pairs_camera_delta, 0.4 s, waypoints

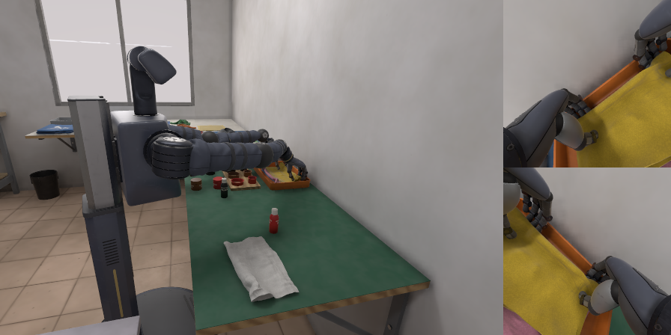R 226 56 1366, 5 92 38, 89 -22 41, 20, tips 16 34 122, 21 68 124, 4 69 124, -12 69 121, -28 71 109. L 181 -4 1525, 9 95 31, -98 14 -15, 34, tips 15 -22 124, 21 -72 126, 4 -71 125, -13 -72 122, -27 -74 109. Base. Camera 522, 3 -95 -33

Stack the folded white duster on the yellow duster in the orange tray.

R: position x=+0 y=-1 z=+0 grip=+14 thumb thumb_x=-1 thumb_y=-11 thumb_z=+3 index index_x=+0 index_y=+3 index_z=+2 middle middle_x=+0 middle_y=+2 middle_z=+2 ring ring_x=+0 ring_y=+3 ring_z=+0 little little_x=+0 little_y=+3 little_z=+0 | L: position x=+0 y=-1 z=-1 grip=+1 thumb thumb_x=+0 thumb_y=+0 thumb_z=+0 index index_x=+0 index_y=+0 index_z=+0 middle middle_x=+0 middle_y=-1 middle_z=+0 ring ring_x=+0 ring_y=+0 ring_z=-1 little little_x=+0 little_y=+0 little_z=+0 | base forward=+0 left=+0 turn_left=+0.0
